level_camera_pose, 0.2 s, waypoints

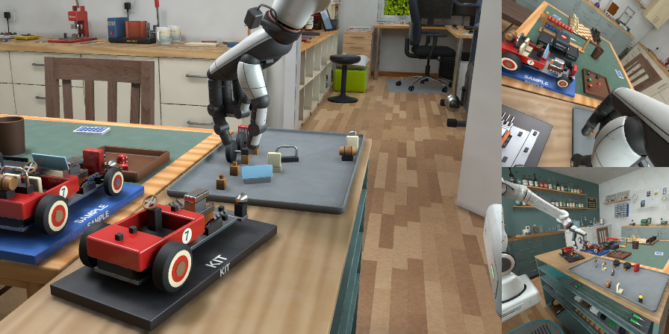R -19 239 944, 3 100 -3, -75 4 66, 21, tips 21 36 177, 21 97 179, 9 61 105, -14 57 94, -30 56 84. Base. Camera 1137, 0 30 95, 100 -1 0
R495560486503600497425504566021t500500500i500500500m500500500r500500500l500500500 B500500500

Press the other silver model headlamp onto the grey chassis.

R503560499504600498431504572021i500499500
